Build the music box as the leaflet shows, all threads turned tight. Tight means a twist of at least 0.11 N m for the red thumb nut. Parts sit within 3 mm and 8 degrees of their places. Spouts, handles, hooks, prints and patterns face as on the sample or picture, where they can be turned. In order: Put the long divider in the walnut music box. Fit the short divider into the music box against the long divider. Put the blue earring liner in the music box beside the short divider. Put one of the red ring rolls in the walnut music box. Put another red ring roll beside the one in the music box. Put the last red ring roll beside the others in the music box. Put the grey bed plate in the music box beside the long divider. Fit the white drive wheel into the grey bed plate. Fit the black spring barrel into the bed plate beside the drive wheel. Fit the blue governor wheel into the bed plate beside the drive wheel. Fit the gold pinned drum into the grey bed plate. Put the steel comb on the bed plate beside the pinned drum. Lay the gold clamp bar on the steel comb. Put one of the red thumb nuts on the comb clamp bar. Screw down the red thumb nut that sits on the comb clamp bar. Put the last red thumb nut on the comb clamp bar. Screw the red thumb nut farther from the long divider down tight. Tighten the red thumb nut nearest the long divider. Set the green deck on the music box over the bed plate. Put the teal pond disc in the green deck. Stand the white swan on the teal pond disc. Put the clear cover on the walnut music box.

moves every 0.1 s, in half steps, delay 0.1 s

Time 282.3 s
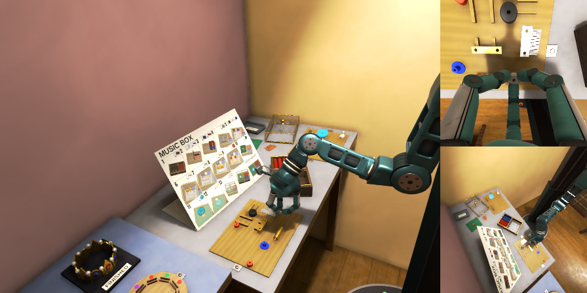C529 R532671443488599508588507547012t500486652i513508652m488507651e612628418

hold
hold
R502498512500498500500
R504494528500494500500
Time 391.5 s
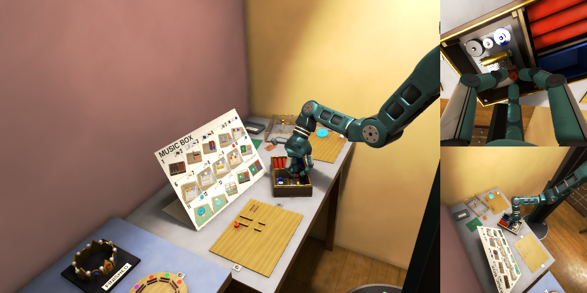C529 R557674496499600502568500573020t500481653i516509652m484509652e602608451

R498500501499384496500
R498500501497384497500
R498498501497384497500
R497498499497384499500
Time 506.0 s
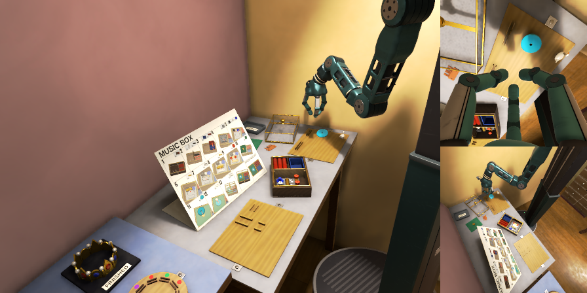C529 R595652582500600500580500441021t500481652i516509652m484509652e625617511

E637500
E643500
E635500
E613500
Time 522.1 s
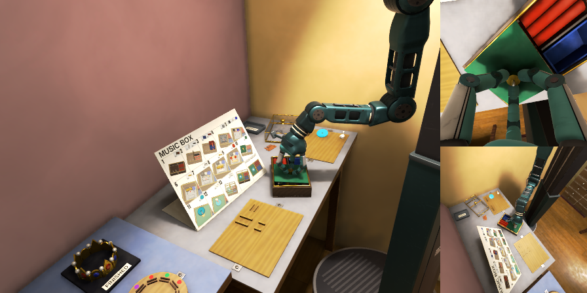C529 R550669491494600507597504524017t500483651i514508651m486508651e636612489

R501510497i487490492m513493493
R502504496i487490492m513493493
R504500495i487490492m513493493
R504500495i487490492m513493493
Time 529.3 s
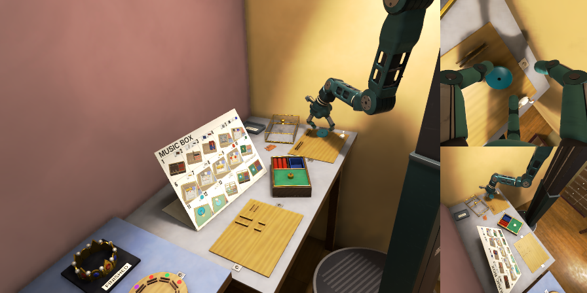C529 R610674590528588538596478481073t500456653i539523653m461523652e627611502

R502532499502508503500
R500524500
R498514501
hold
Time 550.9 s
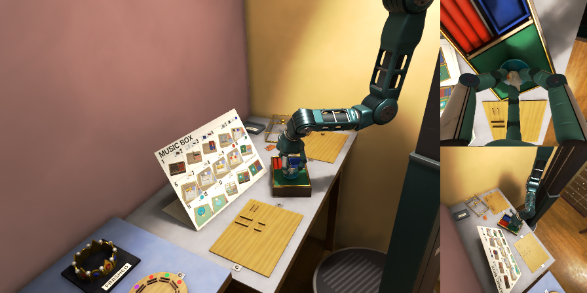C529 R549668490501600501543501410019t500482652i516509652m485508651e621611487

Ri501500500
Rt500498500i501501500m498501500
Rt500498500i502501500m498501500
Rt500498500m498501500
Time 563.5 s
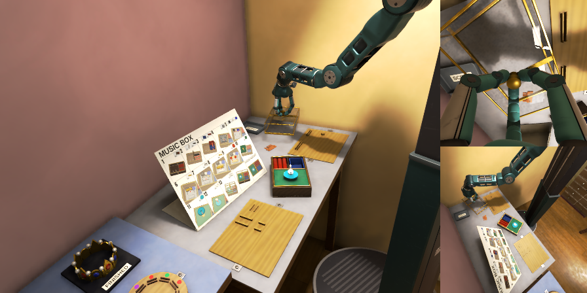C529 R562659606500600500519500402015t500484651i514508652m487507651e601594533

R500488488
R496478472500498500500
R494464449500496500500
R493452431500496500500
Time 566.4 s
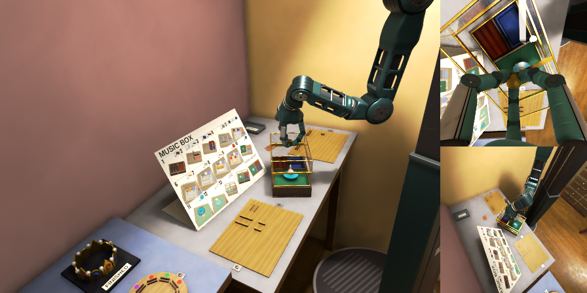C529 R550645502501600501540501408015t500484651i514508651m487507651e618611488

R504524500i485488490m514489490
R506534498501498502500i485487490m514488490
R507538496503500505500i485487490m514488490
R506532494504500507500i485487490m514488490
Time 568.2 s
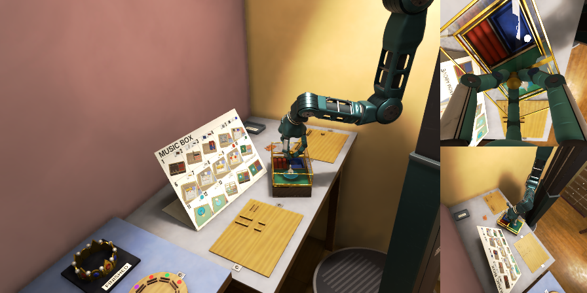C529 R551657502496600505540506408015t500484651i514508651m487507651e625612489

R498500504499500498500i486486490m514488490
R498500504i486486490m514488490
R498502504498500497500t500513494i486486491m514488491
R497502502498500497500i486486491m513488491
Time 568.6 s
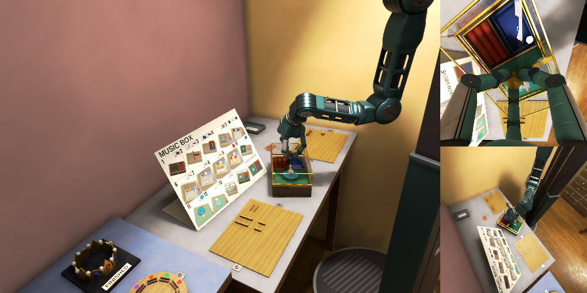C529 R551657502498600504540505408015t500484652i515508651m487507651e624612489

R497504502496500498500i486486490m513488490
R497504502496500498500i486486490m513487490
R499502503498500497500i486486490m514487490
R500502500i486486490m514487490
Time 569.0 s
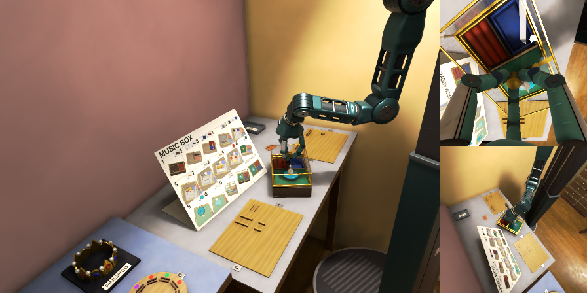C529 R550659502500600502540501408015t500484652i515508651m487507651e622612489

R502502499i486486490m513487490
Rt500512494i486486491m513487490
R502500499i486486491m513487490
Ri486486491m513487490
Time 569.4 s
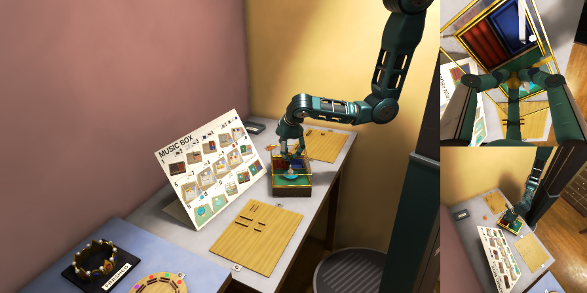C529 R550659502500600502540502408015t500484652i514508651m487507651e622612489

Ri486486491m513487490
R502502499t500509496i489490494m510490493
Rt500503499i496496498m504497498
Rt500499500i501500500m499500500
Rt500498500i501501500
R500502500t500498500i502501500m499501500
Rt500498500i502501500m498501500
Rt500498500i502501500
Rt500498500i502501500m498501500
Rt500498500
R500496500t500498500
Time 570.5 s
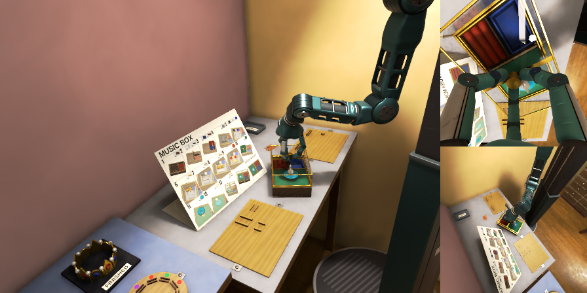C529 R550659502500600502540502408022t500481651i517510651m485509651e622612489

R500490500i502501501
R500478500i501500500m499501500
R500466500t500499501i501500501m498501501
R500452500m498501501
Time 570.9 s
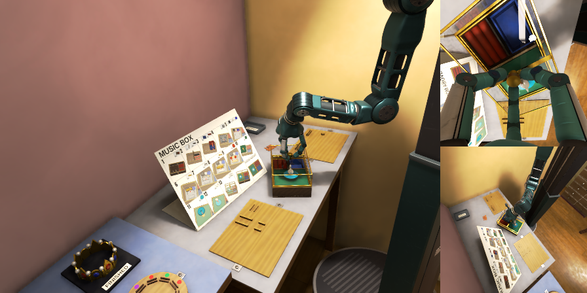C529 R551656502500600502540501408025t500479652i518511652m483510651e622612489

R500444500m498501501
R500446500
R500456500
R500470500
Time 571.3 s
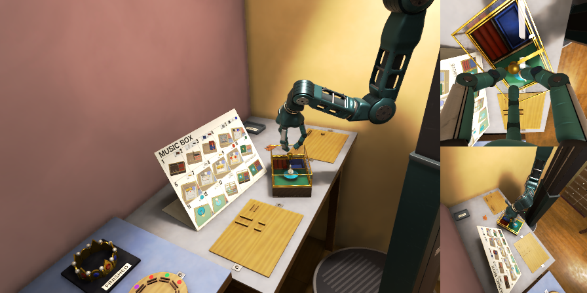C529 R550645502500600502540502408027t500478652i519511652m482511652e619611488

R500482500
R500492500
hold
hold
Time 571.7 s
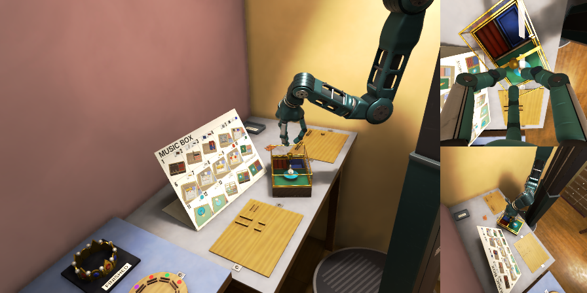C529 R551642502500600502540502408027t500478652i519511652m481511652e618611488

hold
hold
hold
hold
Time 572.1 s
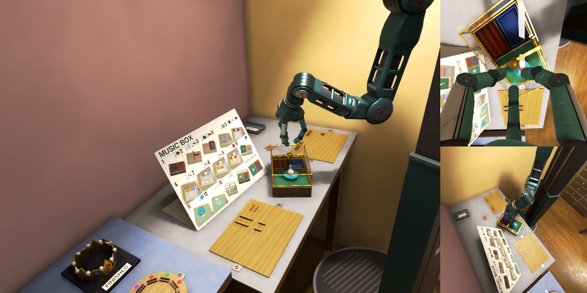C529 R550642502501600502540502408027t500478652i519511652m481511652e617611488

hold
hold
hold
hold
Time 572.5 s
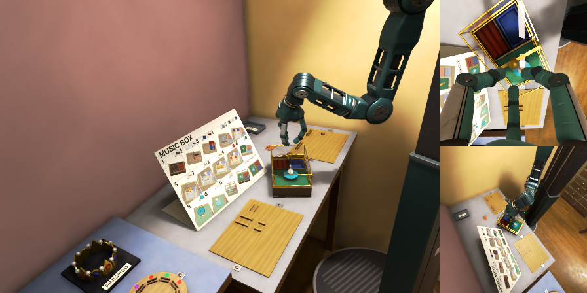C529 R550642502501600502540502408027t500478652i519511652m481511652e617611488

done
